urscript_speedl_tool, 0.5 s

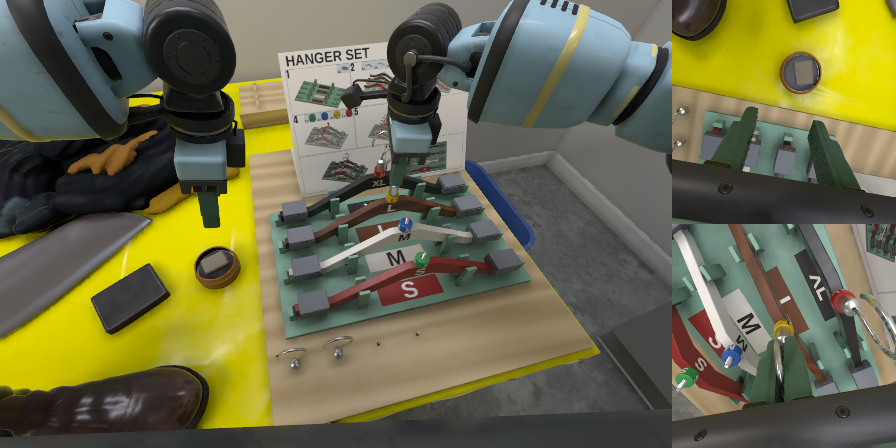R 104 356 382, 0 100 0, 3 0 100, 4. L -173 311 278, -22 98 -5, -23 0 97, 48. Base. Head -2 52. Camera 536, 0 79 61, 100 0 0

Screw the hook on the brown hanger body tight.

speedl(in_tool([0.000, 0.001, 0.001, 0.00, 0.00, 2.13]), a=5) # right
rq_move(255) # right
speedl(in_tool([0.000, 0.000, 0.000, 0.00, 0.00, 0.00]), a=5) # left
rq_move(143) # left
set_base([0.000, 0.000, 0.000])
set_head([0.00, 0.00])
